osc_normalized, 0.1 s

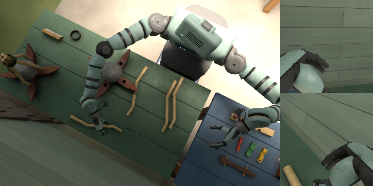R 734 -226 74, -1 45 -90, 88 43 21, 30, tips 13 18 104, 17 61 106, 3 61 105. L 537 237 377, 25 -71 -66, -97 -21 -14, 58, tips 13 -4 105, 17 -75 105, 3 -75 105. Base. Camera 660 -41 1370, -15 -8 -99, -46 89 -1

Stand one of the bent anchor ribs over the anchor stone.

[0.011, -0.050, -0.017, -0.107, 0.012, 0.000, 0.24, 0.000, 0.000, 0.000, 0.000, 0.000, 0.000, 0.000, 0.000, 0.000, 0.000, 0.000, 0.000, 0.000, 0.000, 0.000, -0.43, 0.000, 0.000, 0.000, 0.000, 0.000, 0.000, 0.000, 0.000, 0.000, 0.000, 0.000, 0.000]
